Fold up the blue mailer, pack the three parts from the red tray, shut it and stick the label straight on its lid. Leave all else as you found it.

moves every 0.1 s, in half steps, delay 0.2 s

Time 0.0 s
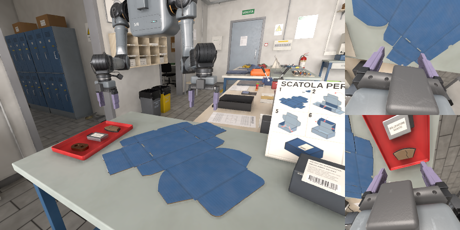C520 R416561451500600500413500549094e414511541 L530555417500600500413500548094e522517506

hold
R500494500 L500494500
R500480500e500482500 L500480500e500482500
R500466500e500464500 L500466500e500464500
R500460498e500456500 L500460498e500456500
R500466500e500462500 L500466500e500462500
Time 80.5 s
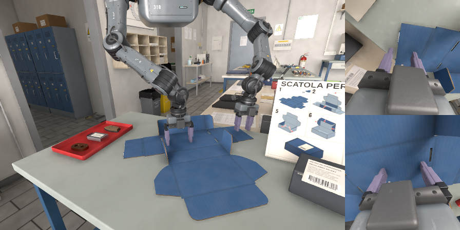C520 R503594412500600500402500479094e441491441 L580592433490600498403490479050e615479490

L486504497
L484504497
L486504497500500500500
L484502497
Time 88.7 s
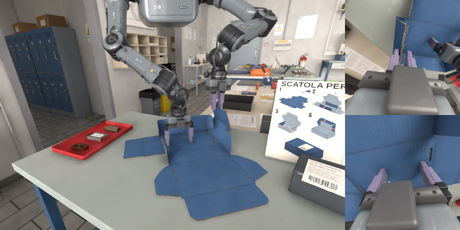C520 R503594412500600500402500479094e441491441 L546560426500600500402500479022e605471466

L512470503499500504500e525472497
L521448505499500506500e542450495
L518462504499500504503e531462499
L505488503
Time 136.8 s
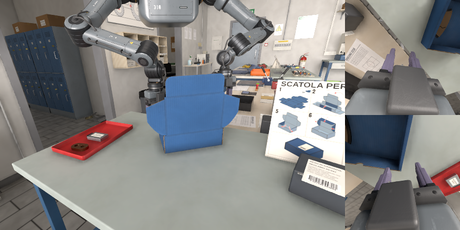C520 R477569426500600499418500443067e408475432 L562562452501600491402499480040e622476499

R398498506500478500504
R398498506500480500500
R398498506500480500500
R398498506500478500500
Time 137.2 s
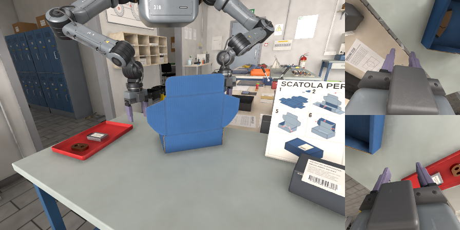C520 R454569428500600499428500430071e388466439 L562562452501600491402499480040e622476499

R398498506500478500504
R398498506500480500500
R396498508500480500500
R398498508500478500500
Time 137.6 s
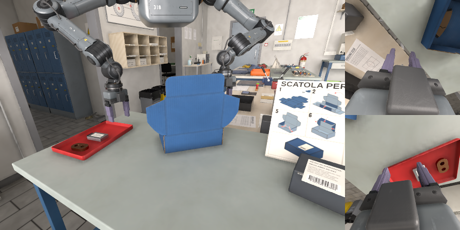C520 R432568429500600499441500419075e373456448 L562562452501600491402499480040e622476499

R398498506500478500504
R399498504500478500500
R405496506500480500500
R442498504500488500500
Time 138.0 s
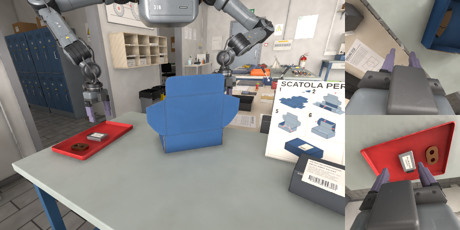C520 R409568431500600500455500411079e363445458 L562562452501600491402499480040e622476499

R481500502
hold
hold
R515526497
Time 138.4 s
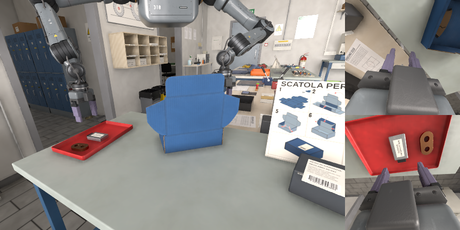C520 R396568431500600500464500407079e359440463 L562562452501600491402499480040e622476499

R530552494500500500503e523542468
R538560494
R533558491
R519568498
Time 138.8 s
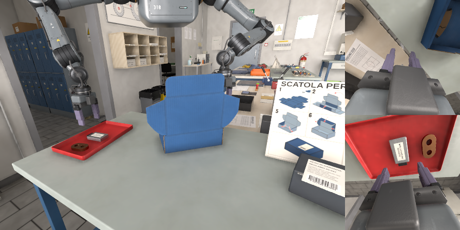C520 R399574431500600500463500407079e362444460 L562562452501600491402499480040e622476499

R506572499
R500556500
R500534500
R500516500
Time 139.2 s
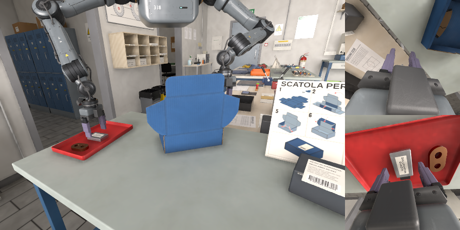C520 R404588430500600500463500407082e369456454 L562562452501600491402499480040e622476499

hold
R500500500
R498500500500500500460
R500500500500500500460
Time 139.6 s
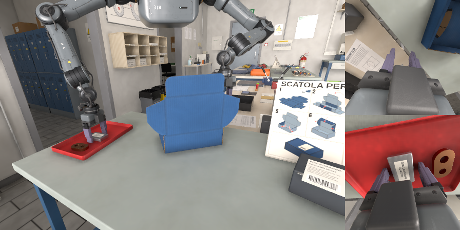C520 R404593430500600500463500407082e371459454 L562562452501600491402499480040e622476499

R500500500500500500460
hold
R500500500500500500460
R500500500500500500460
R500500500500500500490
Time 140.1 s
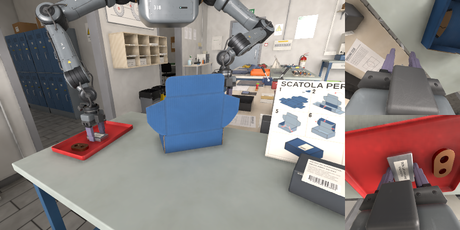C520 R404593430500600500463500407056e371459454 L562562452501600491402499480040e622476499

R500500500500500500490
R500500500500500500490
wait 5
R500462500
R502428500
R507424495500504500500
R519440496500506500500
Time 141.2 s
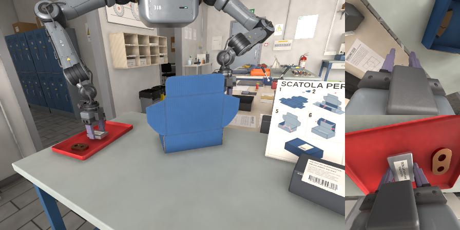C520 R404587430500600500463500407055e369457454 L563562452501600491402499480040e622476499

R528446496500506500500
R532450495500510500500
R560466489500518500500e513504478
R590484483500526500500e534528458
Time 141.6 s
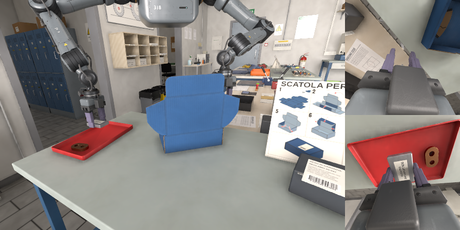C520 R408574429500600499459499409055e365449457 L562562452501600491402499480040e622476499

R607494481502530500500
R608494483502532500500
R604494482500532500500
R604494482500532500500
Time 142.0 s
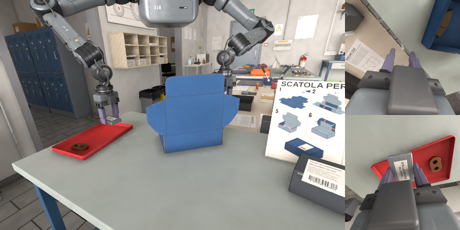C520 R428570426500600500442500419055e371454449 L562562452501600491402499480040e622476499

R606494482500532500500
R606494482500532500500
R604494482500532500500e581536458
R604494482500530500500e586532462
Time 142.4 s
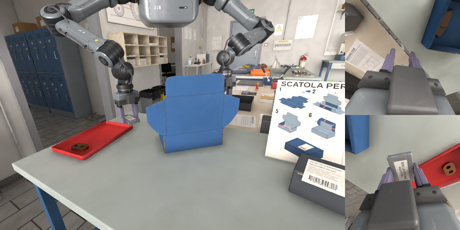C520 R451569422500600500424500435055e385464440 L562562452501600491402499480040e622476499

R605492480500530500500e589530466
R604492482500532500500e592526471
R604492482498532500500
R602496482498530500500
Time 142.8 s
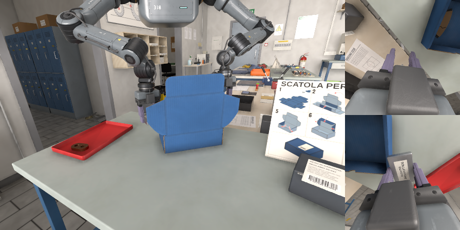C520 R474568418500600500410500456055e404472432 L562562452501600491402499480040e622476499

R589516485500526500500
R570538489500522500500
R538558494
R511572498
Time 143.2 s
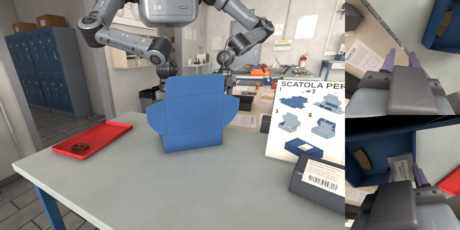C520 R495570414500600500403500476055e424477428 L562562452501600491402499480040e622476499

R498578500
R498574502e521516515
R498556500
R498536500
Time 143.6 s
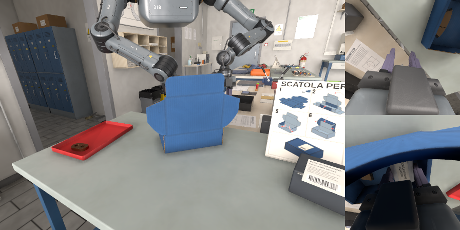C520 R498586414499600500402499479055e433482431 L562562452501600491402499480040e622476499

R498520500
R500510500500502500510
R500504500500502500508
R498500500
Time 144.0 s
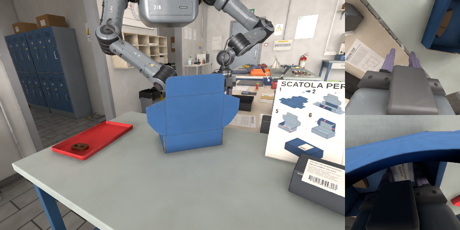C520 R498593414500600500402500479055e437484433 L562562452501600491402499480040e622476499

hold
hold
hold
hold
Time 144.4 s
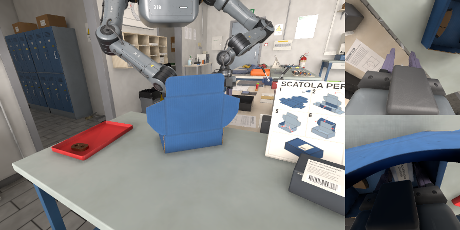C520 R498593414500600500402500480063e437484434 L562562452501600491402499480040e622476499

hold
R500458500
R500414500
R498398502e464472476
R492406510500498500500e466472476
R457440507502488500500
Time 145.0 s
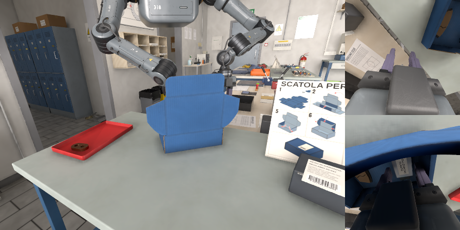C520 R498584414500600499402500480063e433482432 L562562452501600491402499480040e622476499

R418478498502476500500
R399496494502472502500
R398498496500472500503
R403498495500470500500
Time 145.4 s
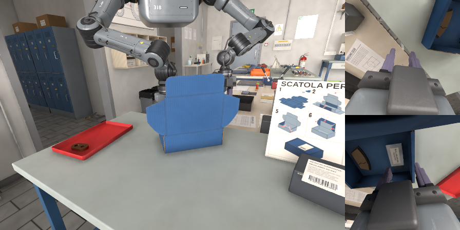C520 R489570414500600499404500471063e420477429 L563562452501600491402499480040e622476499

R401498495500470500500
R401498493500472500500e423462516
R401498495502472500500 Le501496494
R403496493500472500500
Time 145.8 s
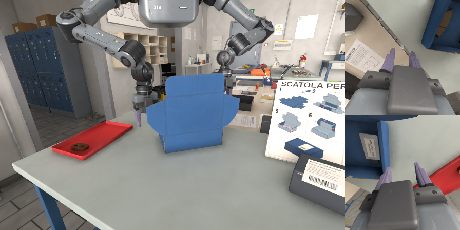C520 R467570413500600499413500450066e401471432 L562562452501600491402499480040e622476499

R403498493500472500500
R401498495500472500500
R403496493500472500500
R401498493500472500500
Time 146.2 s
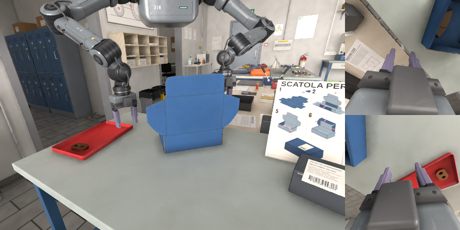C520 R445569412500600500426500432066e386462437 L562562452501600491402499480040e622476499

R401498495500472500503
R401498495500472500500
R403498495500472500500
R403498493500472500500
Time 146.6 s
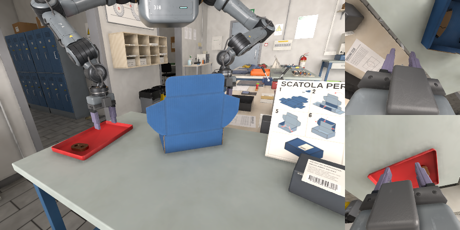C520 R423569410500600500443500418066e374454445 L562562452501600491402499480040e622476499

R401496493500472500504
R401496493500472500500e477468520
R409498494500474500500
R446498496500484500500
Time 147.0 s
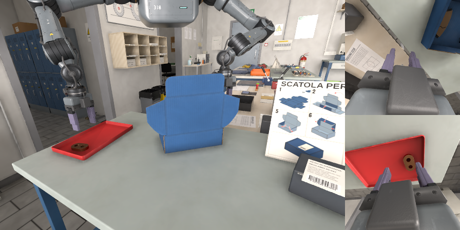C520 R401568409500600500462500408070e367447451 L562562452501600491402499480040e622476499

R482500500
hold
hold
R513524497500498500497
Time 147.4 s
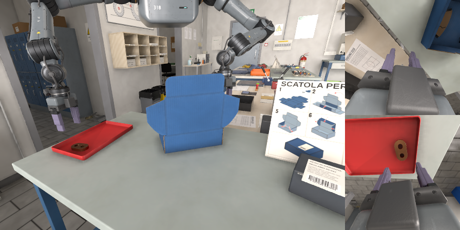C520 R388568408500600500474500404070e365444454 L562562452501600491402499480040e622476499

R524550495500498500496
R530562494
R524562493
R513566495498498502500
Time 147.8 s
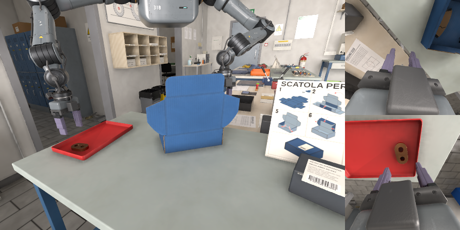C520 R391573408501600500474500403070e367448451 L562562452501600491402499480040e622476499

R504570499
R500558502500500500500
R500536500
R498516498
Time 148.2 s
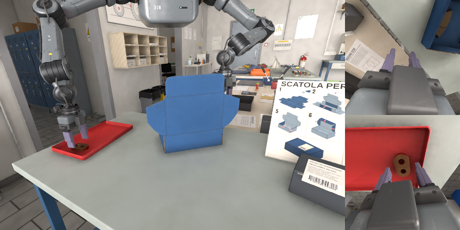C520 R395588407500600500475500403066e375458447 L562562452501600491402499480040e622476499

R500504500
hold
R498498500500500500460
R500500500500500500460
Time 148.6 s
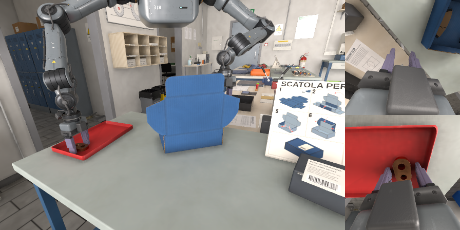C520 R395593407500600500475500403066e377462446 L562562452501600491402499480040e622476499

R500500500500500500460
hold
R500500500500500500460
R500500500500500500490
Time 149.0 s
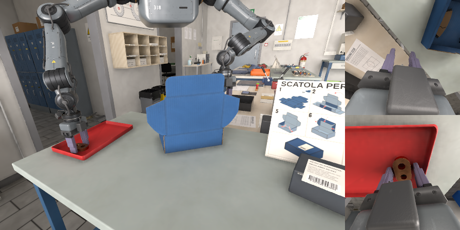C520 R394593407500600500475500403051e377462446 L562562452501600491402499480040e622476499

R500500500500500500490
R500500500500500500490
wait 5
R500462500
R502428498
R511424496500504500500
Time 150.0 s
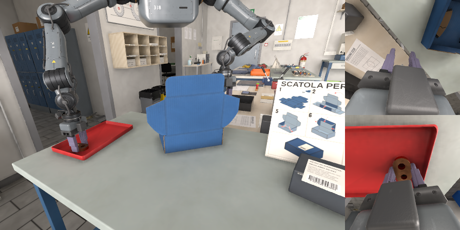C520 R395592407500600500475500403044e377462446 L562562452501600491402499480040e622476499

R526436502500508500500e479462504
R536444504500508500500
R538448502500510500500
R562466506500518500500
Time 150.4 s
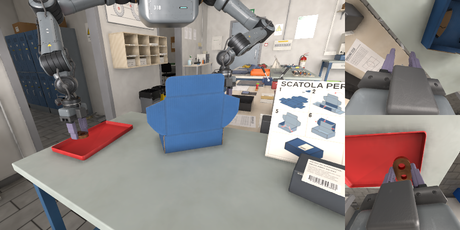C520 R399577407500600499471499404044e371452448 L562562452501600491402499480040e622476499

R590486508500524500500
R607496509500526498500
R607494509500526498500
R604494511502528500500
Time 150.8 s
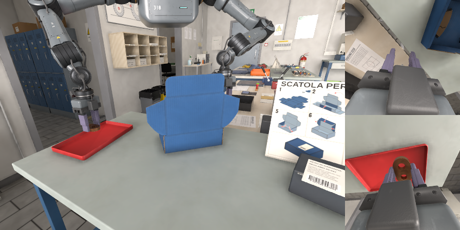C520 R414571409500600499458499409044e371451447 L562562452501600491402499480040e622476499

R605494509500528500500e551532464
R605494507500526500500e555530463
R605494507500526500500e559534466
R605494509500528500500e564538469
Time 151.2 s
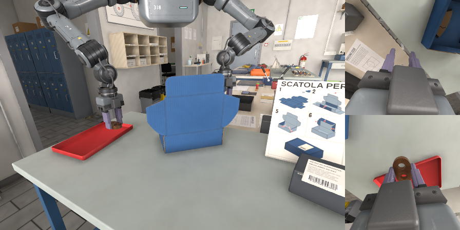C520 R438570411500600499440500420044e380459440 L562562452501600491402499480040e622476499

R605494509500528500500e570536470
R605494509500528500500e576534472
R605494509500528500500e579532476
R605492509500528500500e582530479
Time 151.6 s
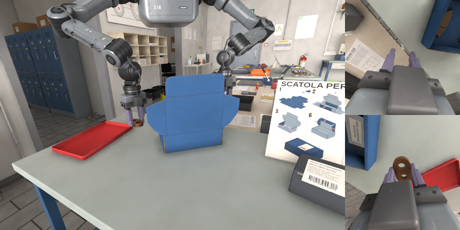C520 R461569413500600500424500435044e395467433 L562562452501600491402499480040e622476499

R604492511500526500500e586528482
R604494511500526500500e589526487
R605494509500528500500e594522490
R605494509500528500500e595516494
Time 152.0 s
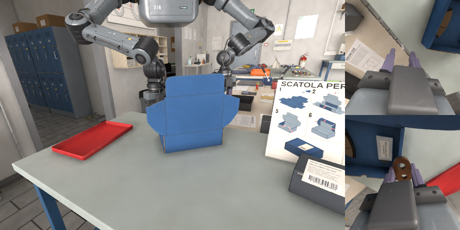C520 R484568415500600500412500452044e413474429 L562562452501600491402499480040e622476499

R603496508500526500500e597512499
R598514509500524500500e594514509
R585536506498522500500e586516517
R550556505498514500500e557516521
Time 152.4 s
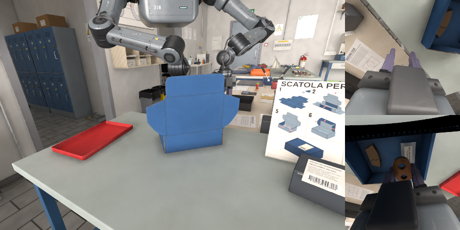C520 R507568417499600500404499471044e435478427 L562562452501600491402499480040e622476499

R514570501e530516521
R496578499
R496576499
R498558500
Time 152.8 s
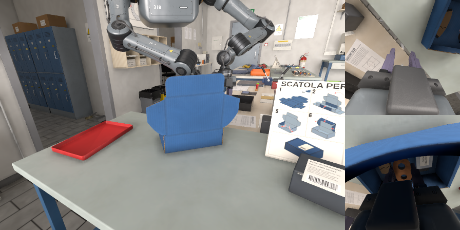C520 R516581417499600500402499480044e449481432 L562562452501600491402499480040e622476499

R498536500
R496518499
R498510500500500500510
R500504500500500498508
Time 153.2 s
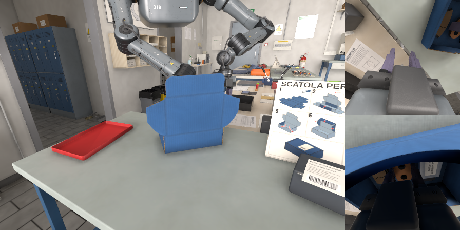C520 R516592417499600499402499480044e454484436 L562562452501600491402499480040e622476499

hold
hold
hold
hold
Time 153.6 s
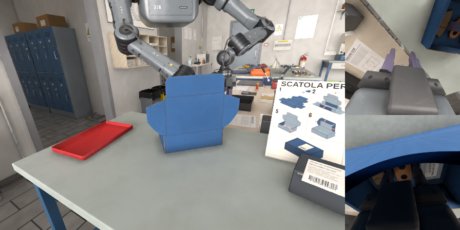C520 R516593417500600499402500480054e454485436 L562562452501600491402499480040e622476499

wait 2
R500458500
R500416502500500500493e466480470
R493400505500500502500
R485398511502500502489
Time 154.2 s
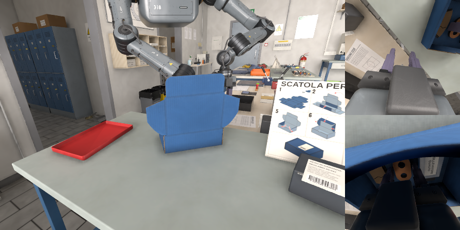C520 R516590418500600500402500479052e452484435 L562562452501600491402499480040e622476499

R469402510
R459414499500500500500e450464464
R470448497e470466469
R488482499
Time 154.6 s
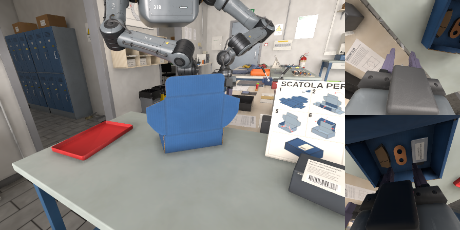C520 R512567420500600500402500479052e442480429 L562562452501600491402499480040e622475499

hold
hold
hold
hold
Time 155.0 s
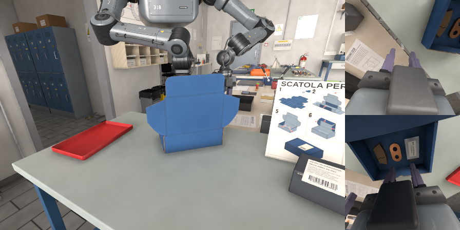C520 R509561419500600500402500479041e438475426 L562562452501600491402499480040e622476499

hold
B497498495
B487493481
B476486463
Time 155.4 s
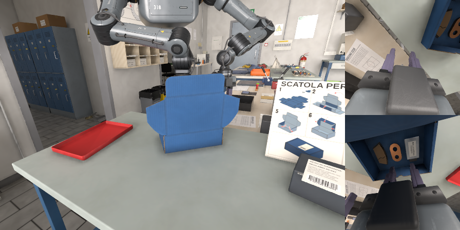C520 R509561419500600500402500479041e438475425 L562562452501600491402499480040e622476499

B469482452
B469482452
B476487463
B488493481
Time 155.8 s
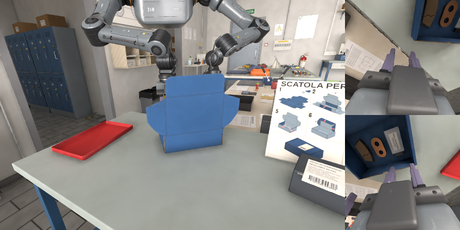C520 R489561428500600500400500491041e423475439 L546562454500600491400499492040e613476494

hold
hold
hold
hold
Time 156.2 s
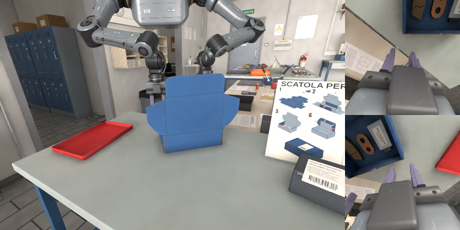C520 R481561432500600499400500496041e412475451 L540562455500600491400499497040e606476492

hold
hold
R490496479498480498500e489474483 L516494481500516500500
R478490460498458498500e479458473 L534490465500534500500
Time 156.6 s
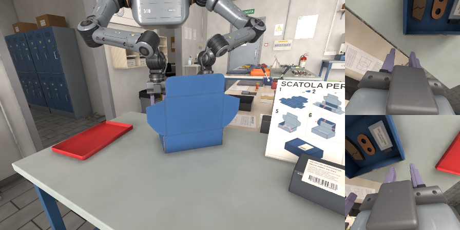C520 R481561432500600500400500496041e413475450 L540562455499600491400499497040e606476492

R472486449497450497500e477462476 L541488452500540500500
R473490453498450498500 L540488458500540498500
R473490455498452498500 L540488460500538498500
R473488453497452495500 L540488458500538500500
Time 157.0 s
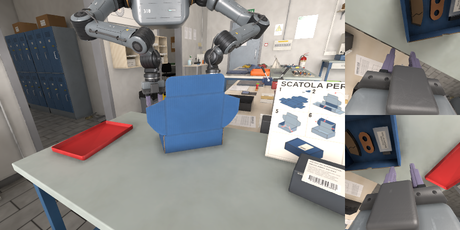C520 R477559424502600498406501466041e409469446 L547560447498600492402499521040e609471491

R475488454497450495500 L540488458500540500500
R475490454498452498500 L540488460500540500500
R475490454498452498500 L540488460500538500500
R475490454497450497500 L540488458500538498500
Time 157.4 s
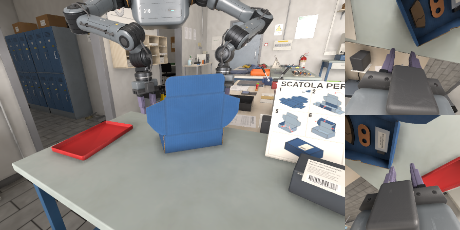C520 R471557414505600498425503434041e405463444 L555557438496600493413500549040e612466489

R473490455497450497500 L540490458500540498500
R475490456498452498500 L538490457500540500500
R487488456498450498500 L530488455500540500500
R499488457497448497500e520470484 L521486451500542498500
